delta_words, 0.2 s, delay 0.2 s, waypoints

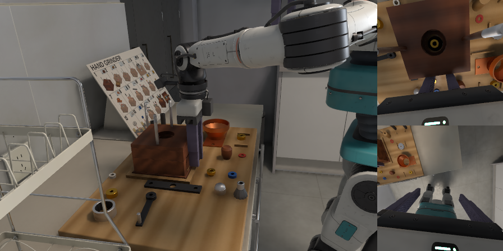R 302 67 1003, 0 100 0, 58 0 81, 128. L 1 365 669, 0 100 0, 26 0 96, 29. Base. Camera 415, -2 38 93, 100 5 0

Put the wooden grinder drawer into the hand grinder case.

L left 2 tipleft 1 B500500500
